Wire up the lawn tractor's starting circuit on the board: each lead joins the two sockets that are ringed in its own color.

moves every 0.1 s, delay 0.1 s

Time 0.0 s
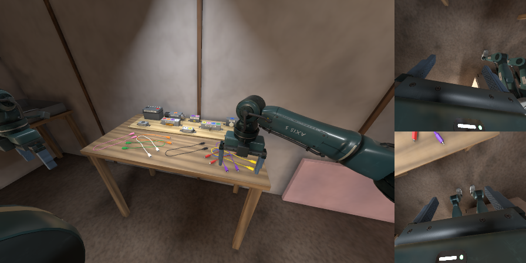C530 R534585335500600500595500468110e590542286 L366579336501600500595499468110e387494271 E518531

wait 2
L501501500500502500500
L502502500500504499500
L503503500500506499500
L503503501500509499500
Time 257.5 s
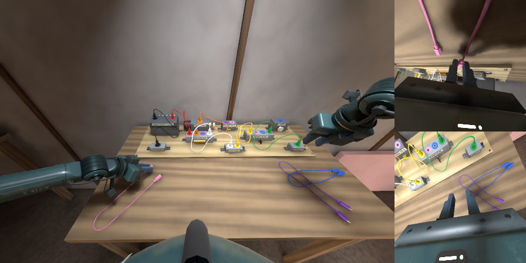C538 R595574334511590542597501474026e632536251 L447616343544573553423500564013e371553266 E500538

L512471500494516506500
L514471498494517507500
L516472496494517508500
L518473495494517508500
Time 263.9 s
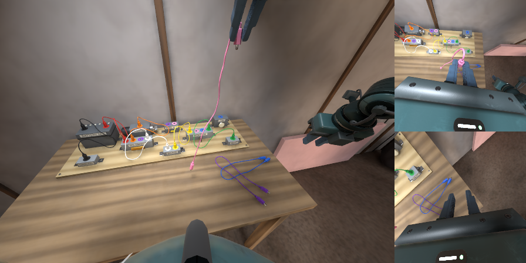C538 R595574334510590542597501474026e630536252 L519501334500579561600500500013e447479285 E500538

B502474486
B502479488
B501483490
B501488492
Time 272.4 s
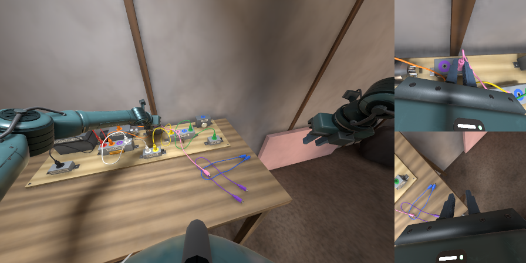C538 R595574334511590542597501474026e632536252 L439605410500567574600500500012e408540307 E500538

hold
L500502502
L500500502
L500497502
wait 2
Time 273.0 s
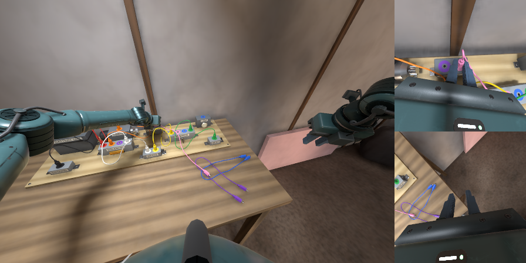C538 R595574334511590542597501474026e632536251 L439605410500568573600500500012e408540307 E500538

hold
L500500500500500500500
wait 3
L500500500500500500510
L500500500500500500509
hold
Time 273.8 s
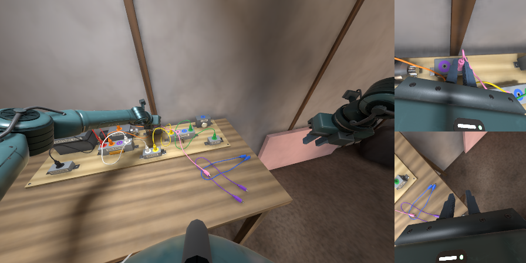C538 R595574334511590542597501474026e632536251 L439605410500568573600500500015e408540307 E500538

hold
L500499499
L500490494499499500500
L499480487497498500500
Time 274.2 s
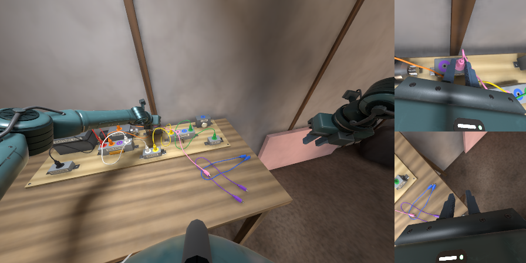C538 R595574334511590542597501474026e632536251 L439604409500568573600500500021e408540307 E500538

L500474480492496500500
L503475475487493499504
L511478473484492499500
L518481472483491498500
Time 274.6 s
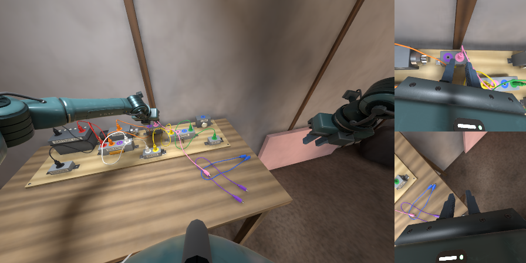C538 R595574334511590542597501474026e632536251 L440594400495577563600500507025e404532304 E500538

L524484473482491498500
L527486474482492497500
L530489474483492497500
L530491473484491496500
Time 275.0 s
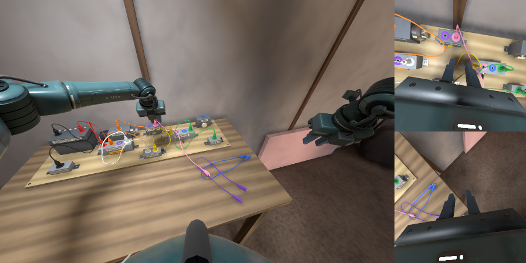C538 R595574334511590542597501474026e632536251 L450587389492591541598500519025e410526306 E500538

L531493473483491496500
L531495474483492495500
L532498473484492494500
L532500473484492494500
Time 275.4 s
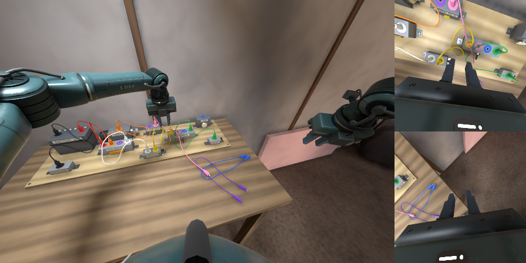C538 R595574334511590542597501474026e632536251 L463584377495598517595500531025e419524309 E500538

L532501473484492494500
L533503473485492494500
L532507473485492493500
L531510474485491492500
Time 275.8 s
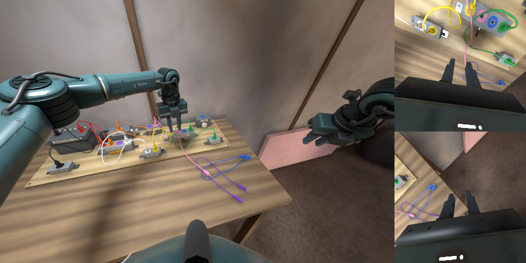C538 R595574334511590542597501474026e632536251 L477585365503600494591500542025e426526311 E500538

L530513475485491492500e511514504
L530517476485492491500e510514503
L529520478486492490500e507520503
L527523480486492490500e506524502
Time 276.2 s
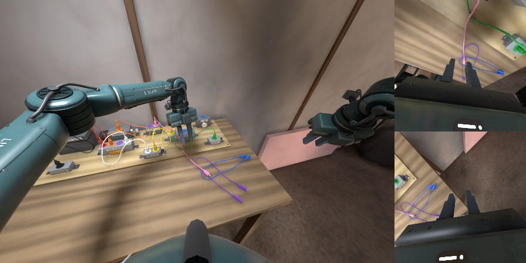C538 R595574334511590542597501474026e632536251 L488590356515596476585500552025e431531313 E500538

L526524480486492490500e505526501
L526525480487492490500
L524526482488491490500
L521527484488492489500
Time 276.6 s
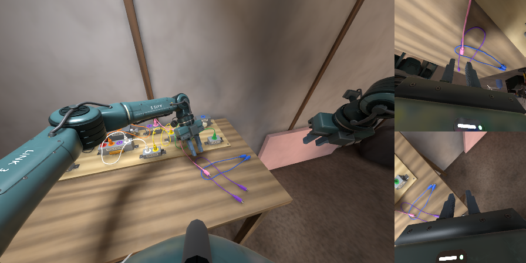C538 R595573334511590542597501474026e632536251 L501601346534584459578499563025e433542314 E500538

L516524487489493490500
L511521491492494492500
L507517495495496495500
L504514496
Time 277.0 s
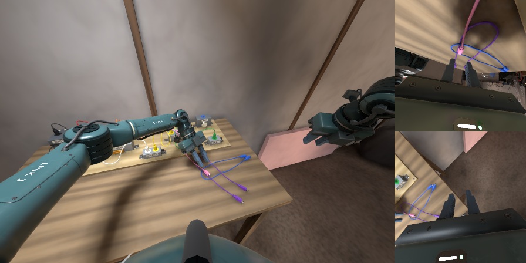C538 R595573334511590542597501474026e632536251 L507611342549572451571499571025e433554312 E500538

L503509497
L502505498
L501502500
L500501500
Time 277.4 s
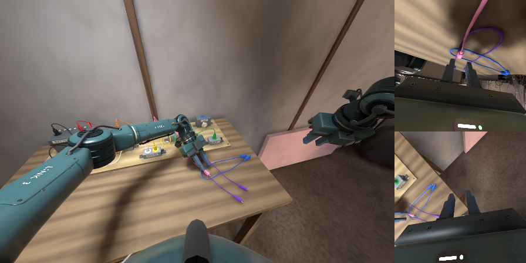C538 R595573334511590542597501474026e632536251 L508614341550571451571500571025e434557312 E500538

hold
hold
hold
L501503498500500499500
L503506495499500499500
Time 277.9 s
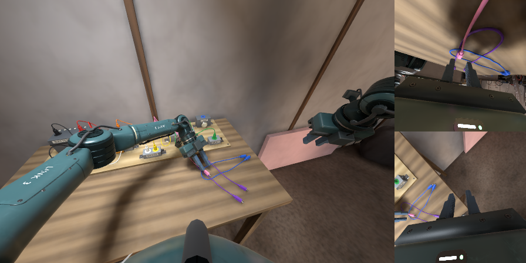C538 R595573334511590542597501474026e632536251 L508615341550571451571499571025e434557312 E500538

L504508494
L503509496
L501510497
L500510499
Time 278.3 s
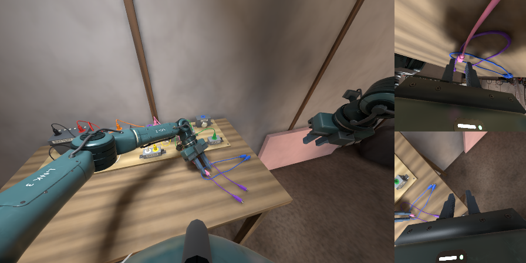C538 R595573334511590542597501474026e632536251 L509618339550571450571500571025e435559311 E500538

L500508500
L500505500
L500502500
hold
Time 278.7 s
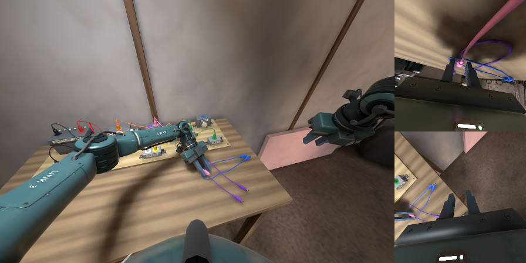C538 R595573334511590542597501474026e632536251 L510621339550571450571500571025e435561311 E500538

hold
L500501500500500500474
hold
hold
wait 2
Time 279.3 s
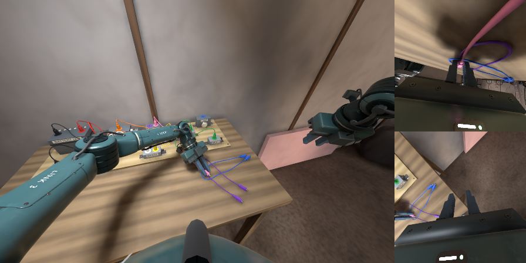C538 R595573334511590542597501474026e632536251 L510621338550570450571500571014e436561311 E500538

hold
L498490502501501501500
L496479505503502503500
L494473508507505507500
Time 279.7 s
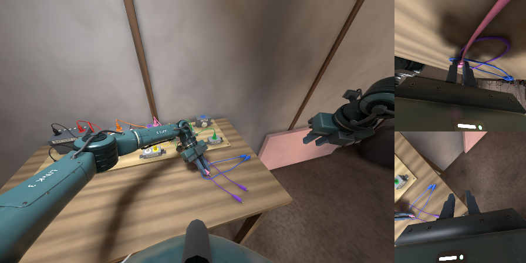C538 R595573334511590542597501474026e632536251 L509620339550571450571500571013e435560311 E500538

L492475510510508510500
L490477514512509511500
L488479518513509511500
L486483522514509510500
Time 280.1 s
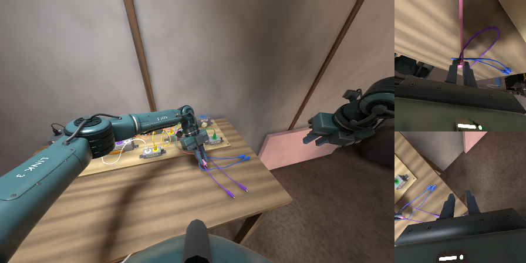C538 R595573334511590542597501474026e632536251 L505608344533584458578500562013e436549313 E500538

L485487525514509510500
L484489527514509510500
L485489528515509509500
L485489528515509509500
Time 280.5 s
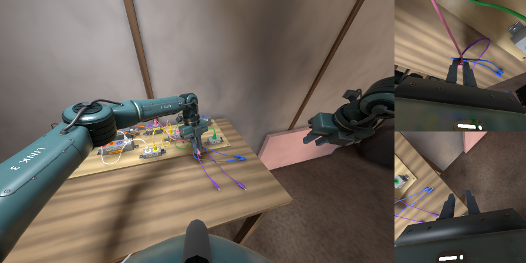C538 R595573334511590542597501474026e632536251 L500603353518594471585500553013e440540314 E500538

L485489528515509508500
L486489528516509508500e501483498
L485489528516509507500e500482499
L486488528516509507500e498485498
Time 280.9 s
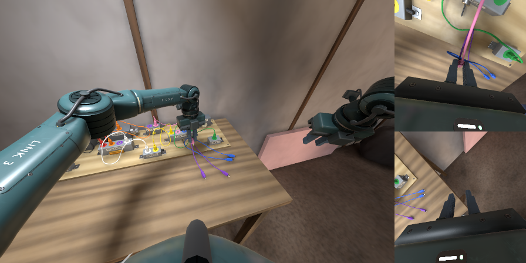C538 R595574334511590542597501474026e632536251 L493598367502600495592500539013e442534314 E500538

L486488528516509506500
L486488529516509505500
L486487529516509505500
L487487528517509504500
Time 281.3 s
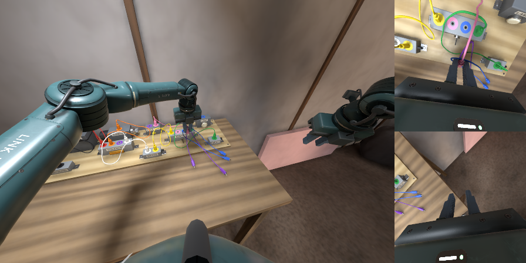C538 R595574334511590542597501474026e632536251 L487593379495598518596500527013e441529314 E500538

L487488528517509504500
L485493527517509503500
L483500524517508503500
L483510518517509502500
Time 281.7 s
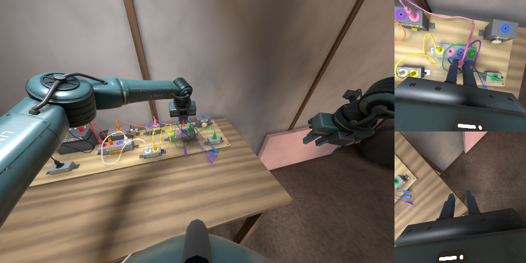C538 R595574334510590542597501474026e632536251 L480589390493590543599501514013e436525313 E500538

L484517511517509501500
L487518505514507501500
L491516502511506500500
L494513501507504500500
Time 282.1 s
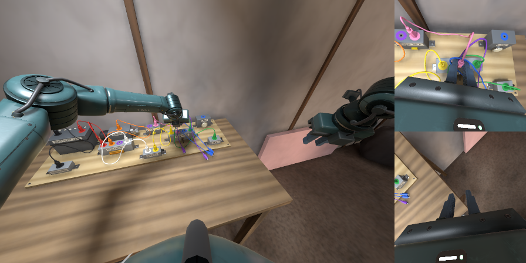C538 R595574334511590542597501474026e632536251 L475595395498578563600501503013e427526312 E500538

L495511500
L496508500
L497505500500500500500
hold
